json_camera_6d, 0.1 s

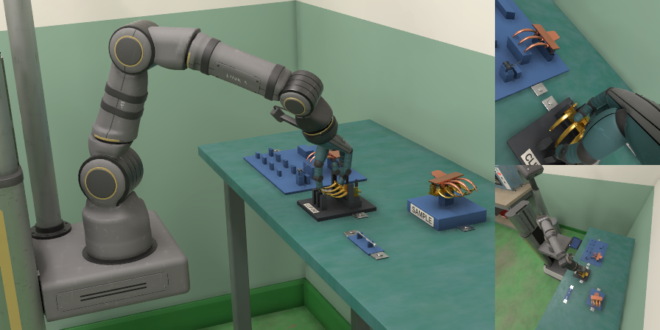R 159 32 1578, -10 93 35, 84 -11 52, 25, tips 12 14 105, 13 65 105, 6 37 62. Base. Camera 1399, -5 -95 -32
{"arm": {"position": [0.159, 0.032, 1.578], "rotation": [-0.527, -0.351, 0.774, 0.844, -0.111, 0.525], "gripper": 0.025, "thumb": [0.012, 0.014, 0.105], "index": [0.013, 0.065, 0.105], "middle": [0.006, 0.037, 0.062]}, "base": [0.000, 0.000, 0.000]}

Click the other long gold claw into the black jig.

{"arm": {"position": [0.158, 0.042, 1.578], "rotation": [-0.536, -0.355, 0.766, 0.836, -0.096, 0.541], "gripper": 0.023, "thumb": [0.013, 0.014, 0.105], "index": [0.012, 0.061, 0.105], "middle": [0.006, 0.037, 0.062]}, "base": [0.000, 0.000, 0.000]}
